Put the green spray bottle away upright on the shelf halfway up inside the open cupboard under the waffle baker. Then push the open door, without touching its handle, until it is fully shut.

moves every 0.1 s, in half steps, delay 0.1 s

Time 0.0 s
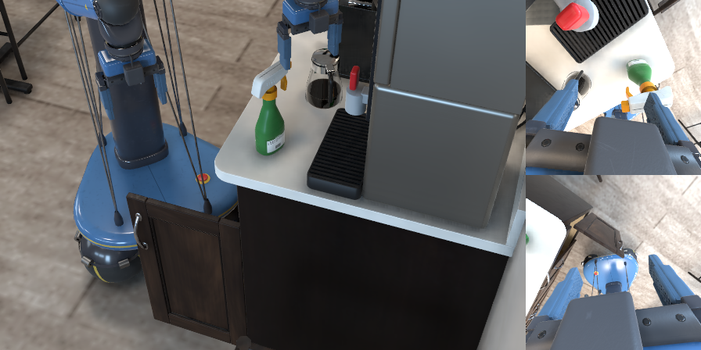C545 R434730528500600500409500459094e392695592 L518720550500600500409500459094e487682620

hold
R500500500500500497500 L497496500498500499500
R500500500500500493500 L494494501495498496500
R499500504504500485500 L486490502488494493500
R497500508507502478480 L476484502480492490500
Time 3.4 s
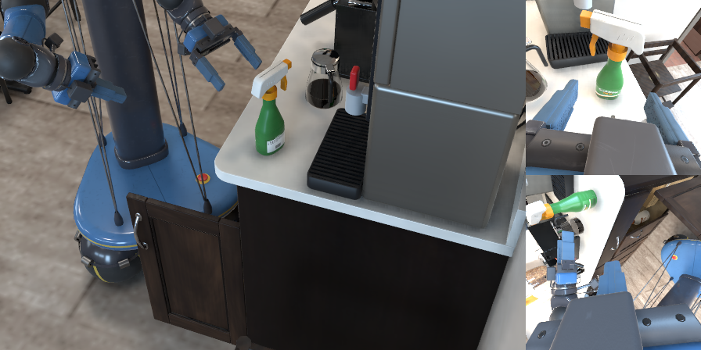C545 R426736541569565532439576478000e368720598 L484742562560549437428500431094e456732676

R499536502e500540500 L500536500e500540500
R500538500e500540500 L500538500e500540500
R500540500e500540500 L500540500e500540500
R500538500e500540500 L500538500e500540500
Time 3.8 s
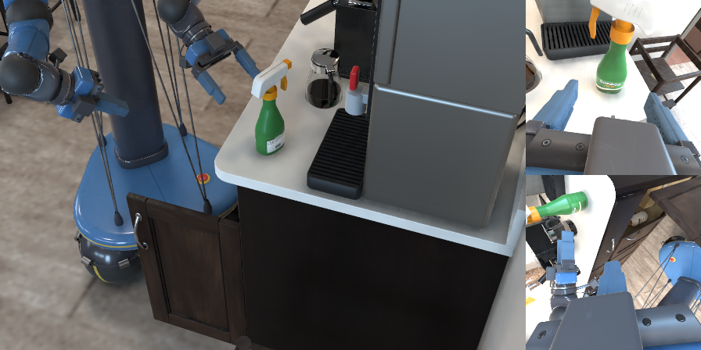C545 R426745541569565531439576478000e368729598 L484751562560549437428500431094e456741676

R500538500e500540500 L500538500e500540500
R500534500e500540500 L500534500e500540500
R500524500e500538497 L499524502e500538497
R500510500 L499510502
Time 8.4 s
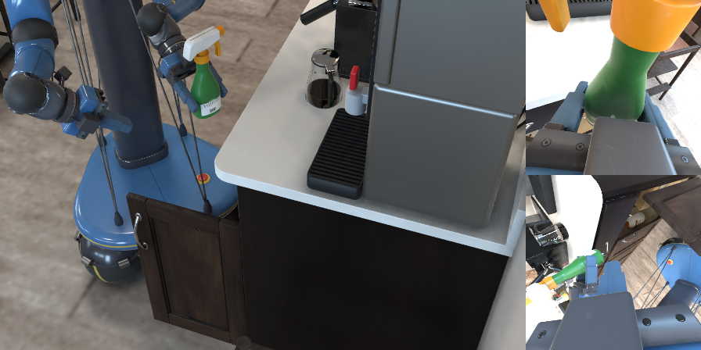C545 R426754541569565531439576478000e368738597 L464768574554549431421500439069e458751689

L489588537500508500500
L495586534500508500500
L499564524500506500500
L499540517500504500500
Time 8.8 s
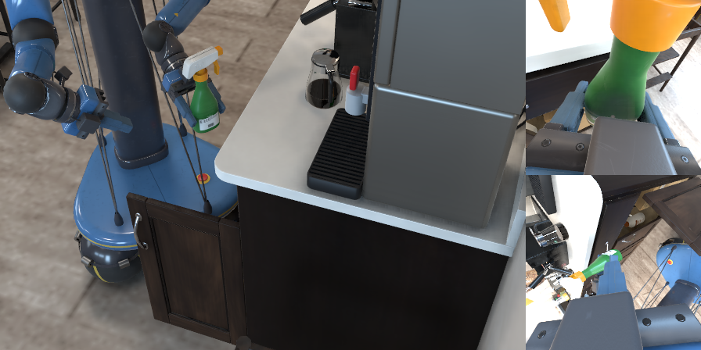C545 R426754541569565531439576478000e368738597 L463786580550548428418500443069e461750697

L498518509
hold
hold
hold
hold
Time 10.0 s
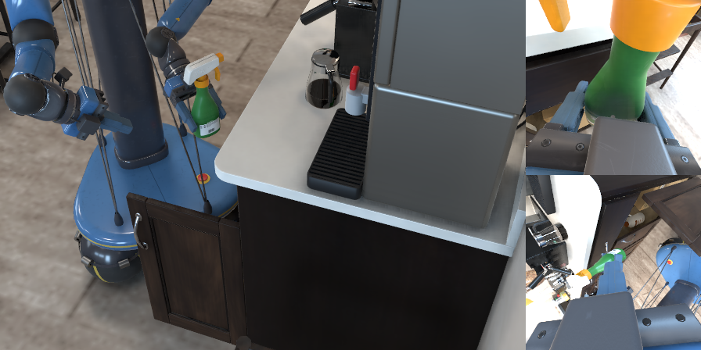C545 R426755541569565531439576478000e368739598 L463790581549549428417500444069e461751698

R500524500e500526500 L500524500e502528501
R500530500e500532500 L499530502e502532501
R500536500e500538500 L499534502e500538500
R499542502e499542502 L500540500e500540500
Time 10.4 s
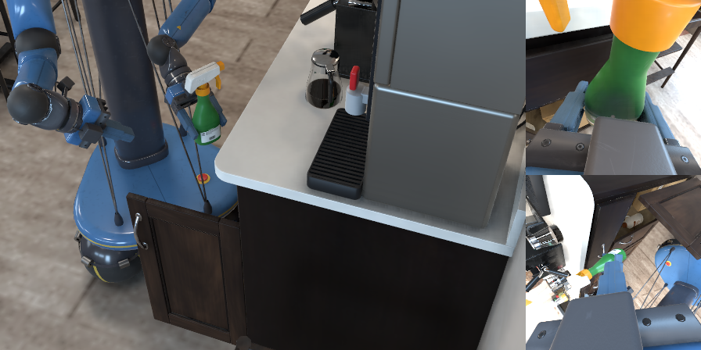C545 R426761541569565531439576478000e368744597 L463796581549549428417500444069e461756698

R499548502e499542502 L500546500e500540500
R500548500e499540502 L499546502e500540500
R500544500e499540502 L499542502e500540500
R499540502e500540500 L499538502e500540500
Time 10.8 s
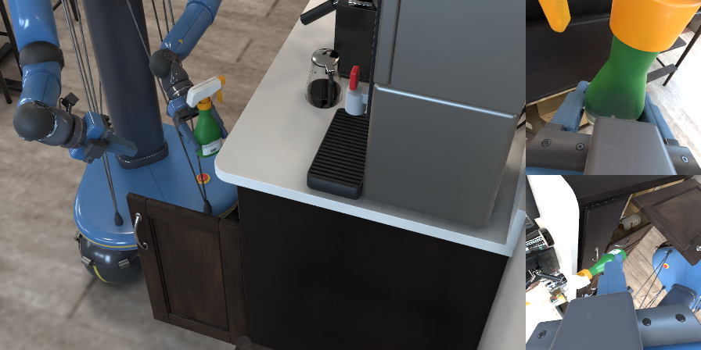C545 R426773541569565531439576478000e368755598 L463808581549549428417500444069e461767698

R499538502e500540500 L500536500e502540501
R499538502e500540500 L500536500e502540501
R500538500e500540500 L499538502e502540501
R500538500e500540500 L499536502e500540503
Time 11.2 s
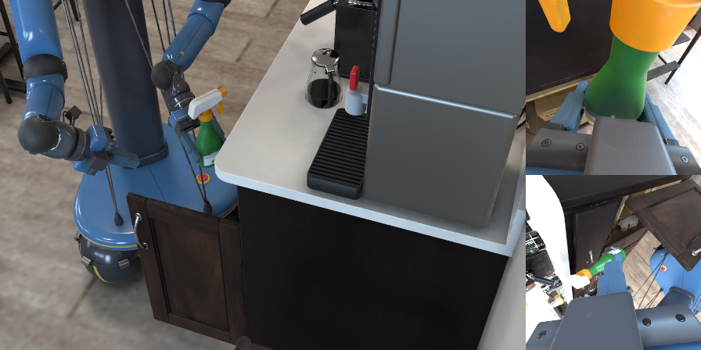C545 R426782541569565531439576478000e368764598 L463817581549549428417500444069e461776698

R500538500e500540500 L500536503e502540501
R500538503e500540500 L502536501e502540501
R500536503e500540500 L500536500e500540500
R500540500e500540500 L497538500e500540500
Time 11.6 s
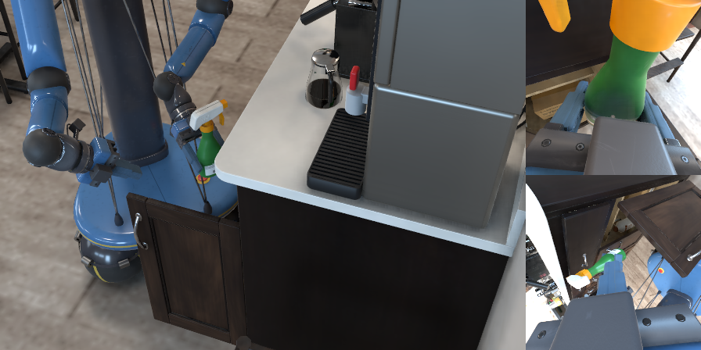C545 R426790541569565531439576478000e368771598 L463824581549549428417500444069e461783698

R500540500e500540500 L499538502e500540500
R500538500e500540500 L500536500e502540501
R499536502e500540500 L500536500e502540501
R499540502e500540500 L499540502e500540500
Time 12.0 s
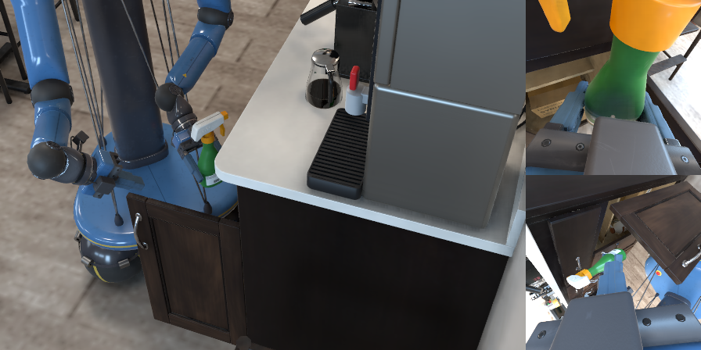C545 R426800541569565531439576478000e368782598 L463834581549549428417500444069e461794698

R500540500e500540500 L499538502e500540500
R500540500e500540500 L500536500e502540501
R500538500e500540500 L500536500e502540501
R499540502e500540500 L499538502e500540500
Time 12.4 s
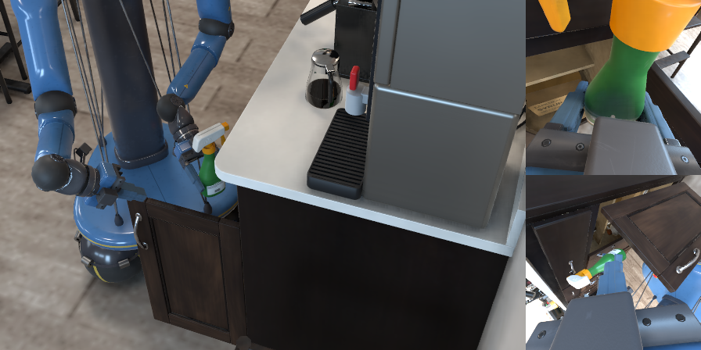C545 R426809541569565531439576478000e368791598 L463843581549549428417500444069e461803698

R499540502e500540500 L499538502e502540501
R500538500e500540500 L500536500e502540501
R500538500e500540500 L500538500e500540500
R500538500e500540500 L499538502e502540501
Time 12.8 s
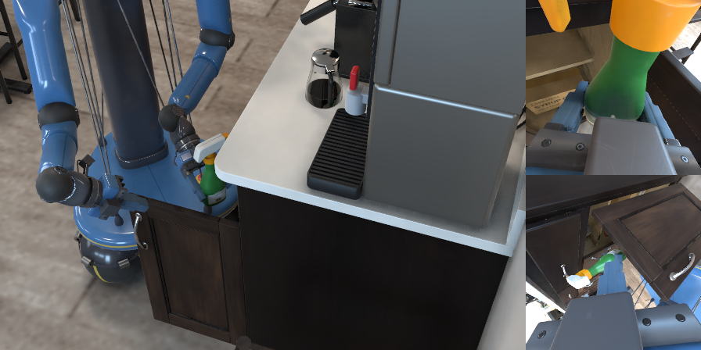C545 R426818541569565531439576478000e368800598 L463852581549549428417500444069e461812698

R499538502e500540500 L499538502e502540501
R499540502e500540500 L500538500e502540501
R500540500e500540500 L500538500e500540500
R500538500e500540500 L499536502e502540501
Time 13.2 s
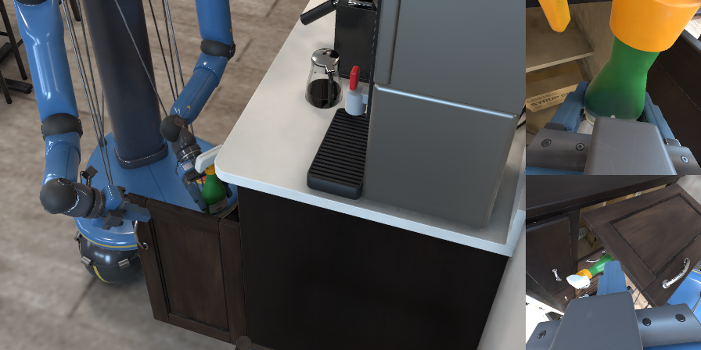C545 R426827541569565531439576478000e368809598 L463861581549549428417500444069e461821698

R500538500e500540500 L499536502e500540503
R499538502e500540500 L500536500e502540501
R499538502e500540500 L500538500e500540500
R500538500e500540500 L500536500e502540501
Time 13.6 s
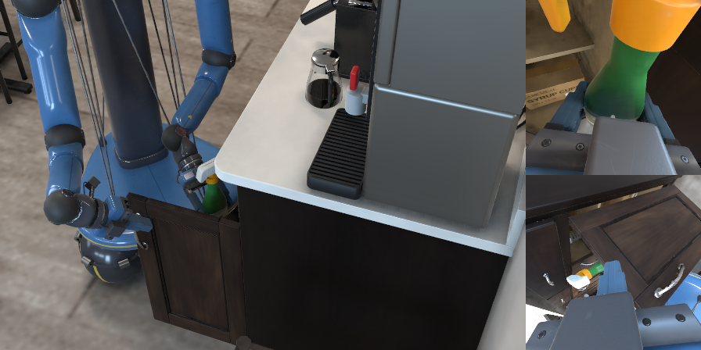C545 R425835541569565531439576478000e368818598 L463870581549549428417500444069e461830698

R500540500e500540500 L499538502e502540501
R502540501e500540500 L499538502e502540501
R502540501e500540500 L500538500e502540501
R500536500e500540500 L500534500e500540503
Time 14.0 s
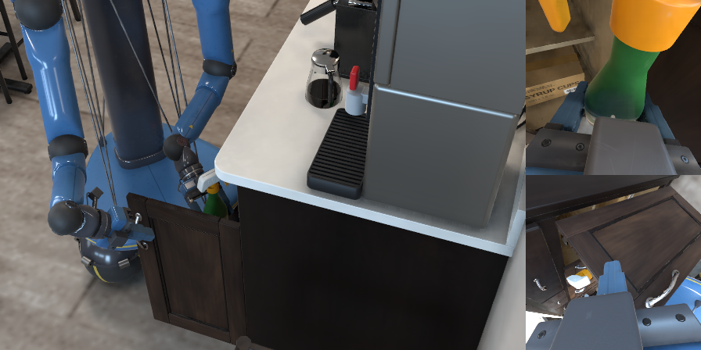C545 R426844541569565531439576478000e368827598 L463879581549549428417500444069e461839698

R499528502e500538497 L499526502e500540503
R499520502e500532497 L499520502e500534503
R500516500e500520497 L500514500e500522500
R500510500e500510500 L500508500e500510500
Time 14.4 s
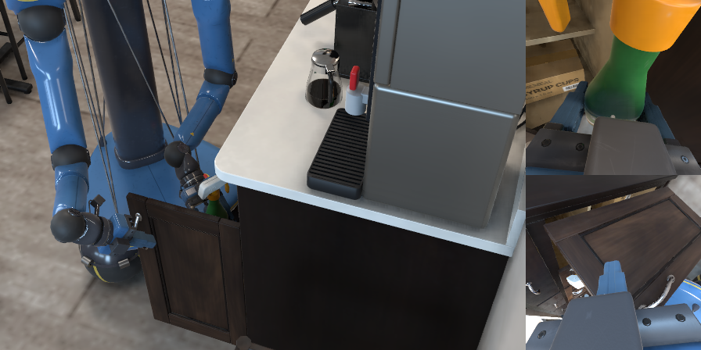C545 R426849541569565531439576478000e368833598 L463884581549549428417500444069e461845698

hold
hold
L508502499500494500500
L518506496500488500500
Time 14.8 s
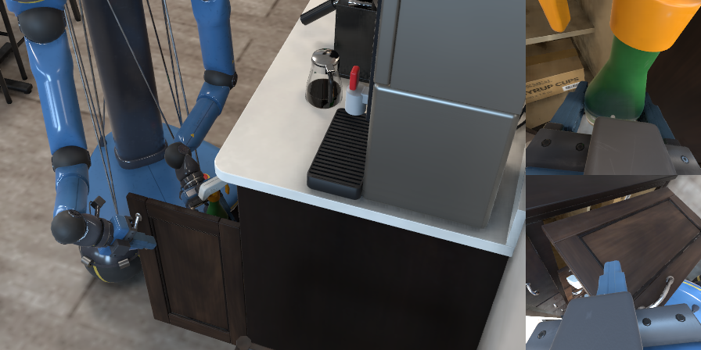C545 R426850541569565531439576478000e368834597 L463885581551549429418500442069e461846698

L533512493500478500500
L548518489500470500500
L554520486500466500500
L555520487498464499500
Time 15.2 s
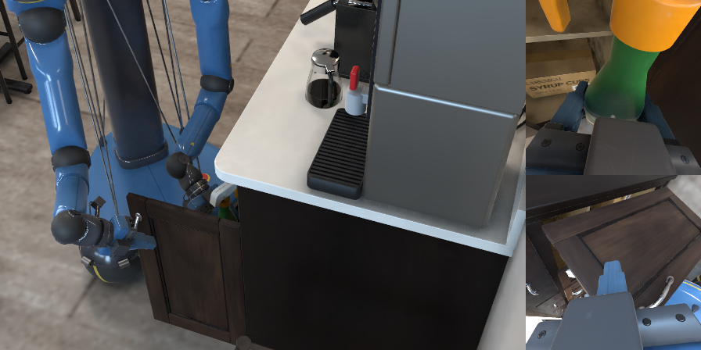C545 R426850541569565531439576478000e368834598 L473889579564549441432500427069e458847689

L557520488500462500500
L559520485501464498500
L567514481500472500500
L575508477500478500500
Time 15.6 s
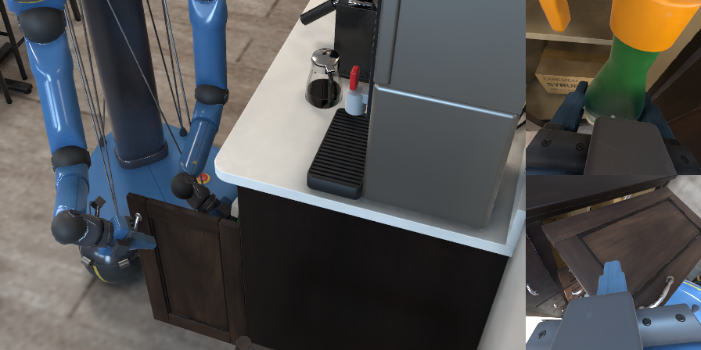C545 R426850541569565531439576478000e368834598 L487894575577549459453500412069e455846676

L587502471500486500500
L595496464500494500500
L599494462500496500500
L599494462498496499500
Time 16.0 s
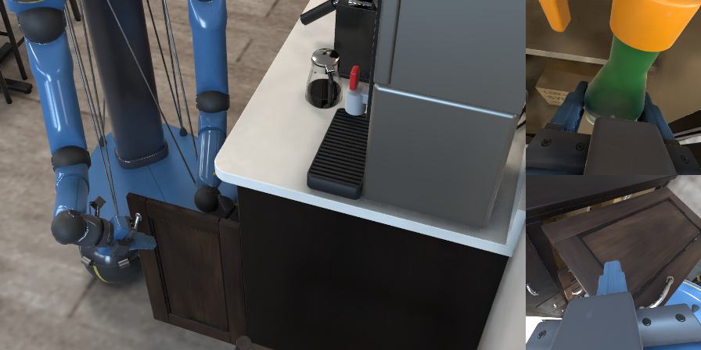C545 R426850541569565531439576478000e368834598 L508894568580549465460500408069e458844666

L592494465
L583494467500498500500
L572496472500496500500
L564496476
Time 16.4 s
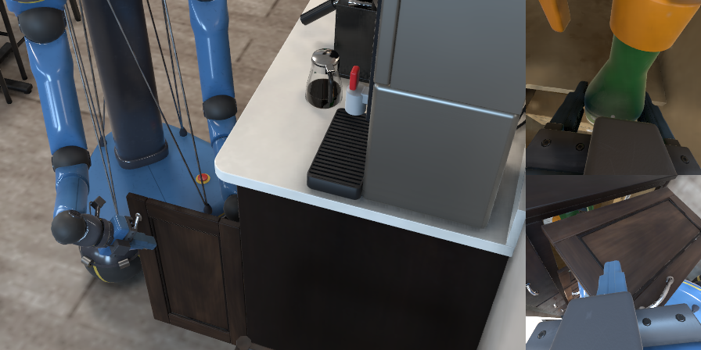C545 R426850541569565531439576478000e368834598 L527894561581549467463500407069e464841655

L557498478
L553498480500498500500
L550500480
L547502481
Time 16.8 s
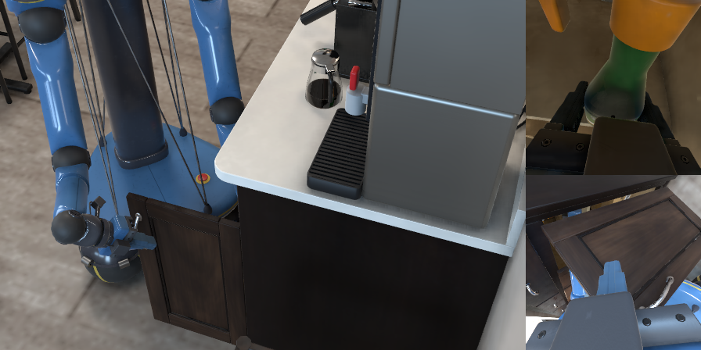C545 R426850541569565531439576478000e368834598 L539894556581549469464500407069e470836646

L536508485
L523512490
L511512496
L504508498
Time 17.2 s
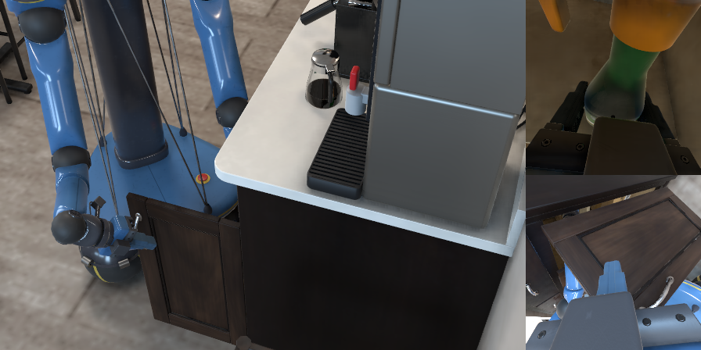C545 R426850541569565531439576478000e368834598 L545897554581549468464500407069e474832640

L500504500
L500500500
hold
hold
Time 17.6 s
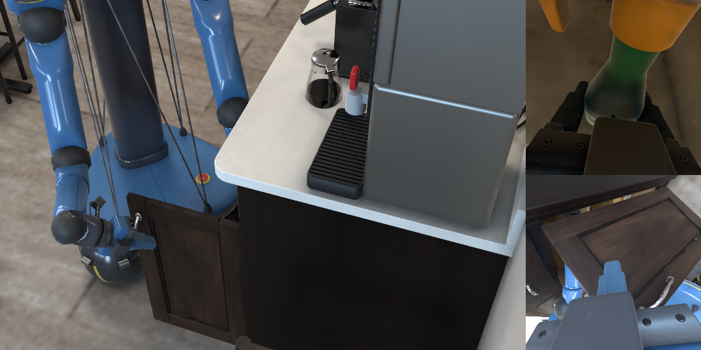C545 R426850541569565531439576478000e368834598 L545898554581549468464500407069e474831639

L499498502500498500525
hold
hold
hold
L499502502
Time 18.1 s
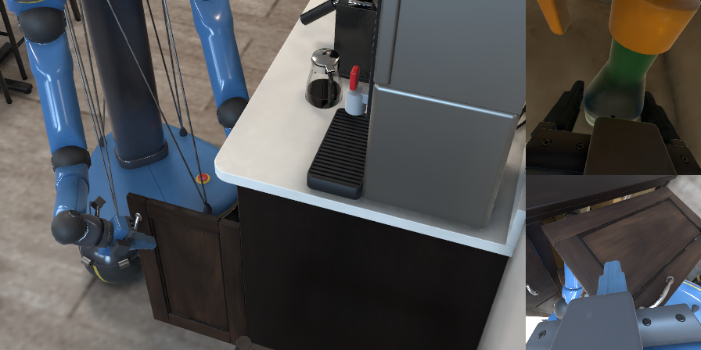C545 R426850541569565531439576478000e368834598 L545898554582549469465500406093e474831638

hold
hold
L492500504
L481498508
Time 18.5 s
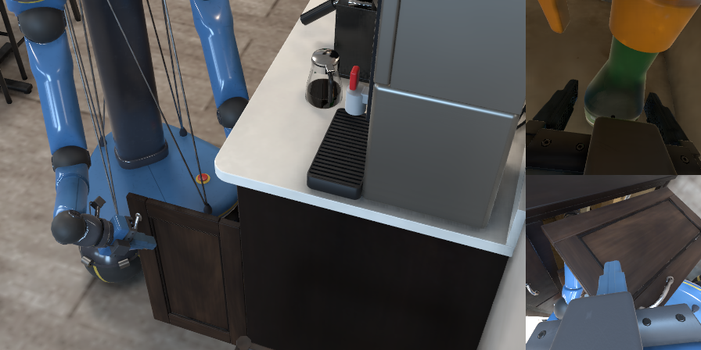C545 R426850541569565531439576478000e368834598 L545898554582549469465500406094e474831638

L465498513
L454496518
L449496521
L446496522
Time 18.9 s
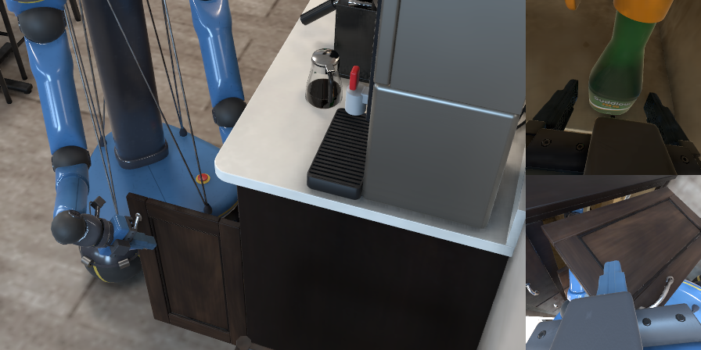C545 R426850541569565531439576478000e368834598 L538898557582549469465500406094e470835644

L439496524
L432494526498502499500
L419494531501504498500
L409494534501506498500
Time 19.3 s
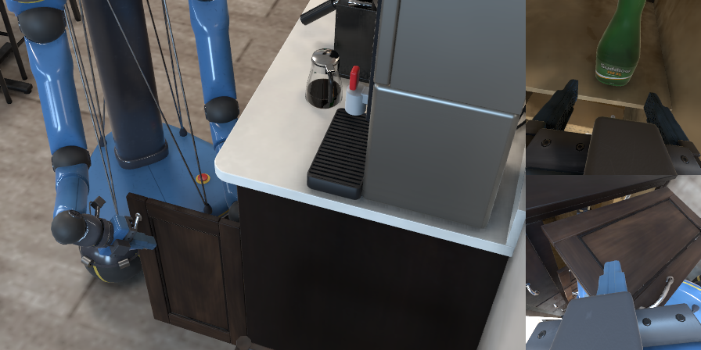C545 R426850541569565531439576478000e368834598 L522897563581549468463500407094e461842657

R506500509501500498500 L405494536500506500500
R510500523501502498500 L404494537500506500500
R515500539501502498500 L408494535
R518500549501500498500 L415496533498504499500
